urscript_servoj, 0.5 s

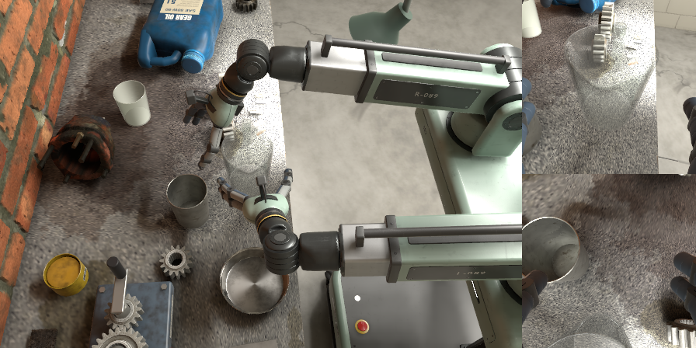R joints 5 97 88 10 -66 71, 681 -183 174, 52 12 -85, 22 -98 0, 109, tips 0 -64 146, 12 63 146, -12 63 146. L joints -5 82 55 65 -73 -1, 556 -87 148, 15 -89 -44, -99 -17 0, 126, tips 0 75 145, 12 -74 147, -12 -74 147. Torso joints 672. Camera 573 447 996, -3 -54 -84, -100 5 0
servoj([0.0814, 1.6870, 0.088, 0.1731, -1.1486, 1.2428]) # right
rq_move(34) # right
set_thumb([0.000, -0.064, 0.146]) # right
set_index([0.012, 0.063, 0.146]) # right
set_middle([-0.012, 0.063, 0.146]) # right
servoj([-0.0861, 1.4308, 0.055, 1.1363, -1.2812, -0.0111]) # left
rq_move(0) # left
set_thumb([0.000, 0.075, 0.145]) # left
set_index([0.012, -0.074, 0.147]) # left
set_middle([-0.012, -0.074, 0.147]) # left
set_torso([0.672])

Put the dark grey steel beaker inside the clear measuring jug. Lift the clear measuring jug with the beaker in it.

servoj([-0.0625, 1.6740, 0.116, 0.1047, -1.2434, 1.3318]) # right
rq_move(33) # right
servoj([-0.2290, 1.3290, 0.049, 1.1824, -0.9982, 0.0032]) # left
